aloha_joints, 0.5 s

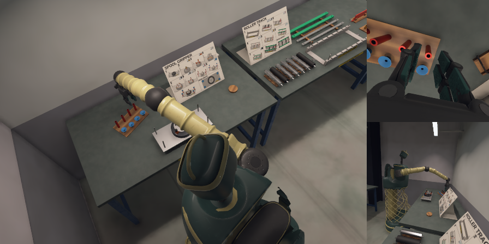R joints 108 -10 -18 47 22 -64 -13, 1016 -184 973, 0 -1 -100, 12 -99 1, 36. Torso joints 708. Base. Camera -115 219 2289, 45 -33 -83, -70 -71 -11
[1.889, -0.169, -0.307, 0.816, 0.377, -1.114, -0.229, 0.32, 0.708, 0.000, 0.000, 0.000]

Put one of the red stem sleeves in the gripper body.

[1.877, -0.167, -0.305, 0.818, 0.376, -1.101, -0.230, 0.32, 0.708, 0.000, 0.000, 0.000]
